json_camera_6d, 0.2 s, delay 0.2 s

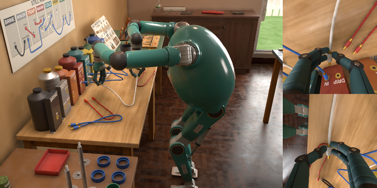R -31 -125 1828, -1 88 48, -99 5 -12, 7, tips 0 -16 145, 12 8 146, -12 10 146. L -259 -69 1769, -5 88 48, -49 40 -78, 7, tips 0 13 145, 12 -10 146, -12 -13 146. Base. Camera 821, -2 -89 -45
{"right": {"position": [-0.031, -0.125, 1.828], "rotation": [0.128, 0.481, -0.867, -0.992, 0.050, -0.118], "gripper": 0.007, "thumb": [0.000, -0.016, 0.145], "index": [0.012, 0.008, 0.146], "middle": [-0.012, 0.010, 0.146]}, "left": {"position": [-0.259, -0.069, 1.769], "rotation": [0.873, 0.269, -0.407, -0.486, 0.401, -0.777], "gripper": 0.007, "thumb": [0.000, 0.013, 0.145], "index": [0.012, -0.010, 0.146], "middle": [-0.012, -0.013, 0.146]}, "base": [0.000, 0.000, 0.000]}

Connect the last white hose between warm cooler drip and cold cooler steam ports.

{"right": {"position": [-0.095, -0.175, 1.866], "rotation": [0.612, 0.383, -0.692, -0.791, 0.281, -0.543], "gripper": 0.000, "thumb": [0.000, 0.010, 0.132], "index": [0.012, -0.010, 0.137], "middle": [-0.012, -0.011, 0.137]}, "left": {"position": [-0.307, -0.074, 1.780], "rotation": [0.975, 0.176, -0.138, -0.203, 0.444, -0.873], "gripper": 0.000, "thumb": [0.000, -0.011, 0.132], "index": [0.012, 0.009, 0.137], "middle": [-0.012, 0.007, 0.137]}, "base": [0.000, 0.000, 0.000]}
